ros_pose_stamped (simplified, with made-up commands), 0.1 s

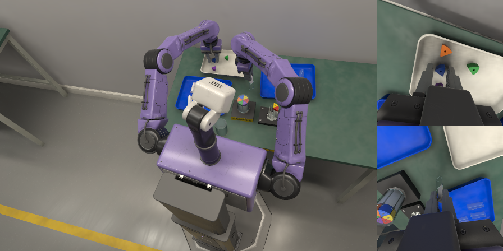R 521 16 103, 0 -12 -99, 100 -2 0, 11. L 623 231 26, 0 0 -100, 25 -97 0, 30. Base. Camera -252 -227 1257, 35 31 -88, 37 -91 -17
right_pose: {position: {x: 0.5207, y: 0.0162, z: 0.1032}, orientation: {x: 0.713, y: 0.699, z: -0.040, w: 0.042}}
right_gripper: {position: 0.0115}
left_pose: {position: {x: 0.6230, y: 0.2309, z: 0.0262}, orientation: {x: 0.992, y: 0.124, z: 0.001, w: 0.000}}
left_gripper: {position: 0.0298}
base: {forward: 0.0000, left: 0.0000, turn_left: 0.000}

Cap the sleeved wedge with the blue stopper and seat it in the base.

right_pose: {position: {x: 0.5207, y: 0.0162, z: 0.1033}, orientation: {x: 0.713, y: 0.699, z: -0.040, w: 0.041}}
right_gripper: {position: 0.0077}
left_pose: {position: {x: 0.6230, y: 0.2306, z: 0.0262}, orientation: {x: 0.992, y: 0.124, z: 0.001, w: 0.000}}
